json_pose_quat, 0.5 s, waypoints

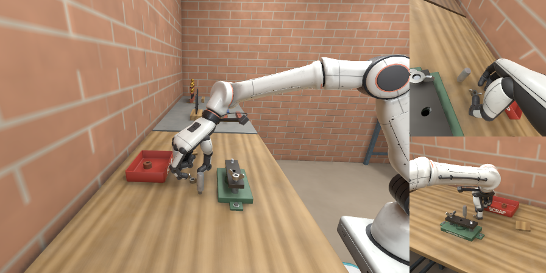R 719 -4 870, 1 0 -100, 74 68 1, 18, tips 24 39 155, 25 95 156, 9 62 105, -14 57 94, -30 55 85. Base. Camera 592 552 1223, 15 -93 -35, -99 -16 2
{"arm": {"position": [0.719, -0.004, 0.870], "rotation": [0.005, 0.403, 0.915, 0.003], "gripper": 0.018, "thumb": [0.024, 0.039, 0.155], "index": [0.025, 0.095, 0.156], "middle": [0.009, 0.062, 0.105], "ring": [-0.014, 0.057, 0.094], "little": [-0.030, 0.055, 0.085]}, "base": [0.000, 0.000, 0.000]}

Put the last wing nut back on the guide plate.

{"arm": {"position": [0.718, -0.005, 0.847], "thumb": [0.024, 0.039, 0.154], "little": [-0.030, 0.056, 0.084]}}
